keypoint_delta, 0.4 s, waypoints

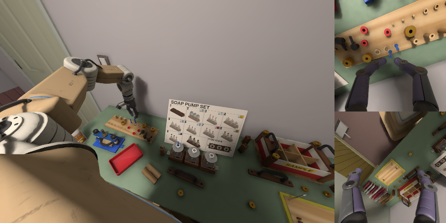R 407 266 -71, 0 100 0, -38 0 92, 126, tips 0 -74 146, 0 74 147. L -234 541 553, 0 100 0, -78 0 63, 16, tips 0 17 146, 0 -16 147. Base. Head 38 42. Camera 622, 0 67 74, 100 0 0

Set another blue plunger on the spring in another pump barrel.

R500500500t500500500i500500500 L500531500497500505504501500i500500500 B500500500
